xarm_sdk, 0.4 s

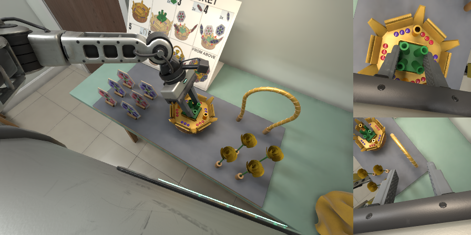R 386 -232 315, 34 41 -85, 77 -64 0, 50. L 384 63 81, -8 -50 -86, -99 15 0, 40. Base. Head 19 60. Camera 103 21 504, 47 16 -87, 32 -95 0
right.set_servo_cartesian([385.6, -232.3, 315.3, -180.0, -32.1, 50.2])
right.set_gripper_position(387)
left.set_servo_cartesian([383.9, 62.8, 80.6, 179.9, -30.5, -98.8])
left.set_gripper_position(313)
base.move(0.0, 0.0, 0.0)
head.move(18.9, 60.2)

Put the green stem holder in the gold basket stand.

right.set_servo_cartesian([385.6, -232.4, 315.2, -179.9, -32.1, 50.2])
left.set_servo_cartesian([384.0, 62.9, 79.6, 179.9, -30.5, -96.8])
left.set_gripper_position(236)
base.move(-0.2, 0.0, 0.0)
head.move(18.9, 60.1)
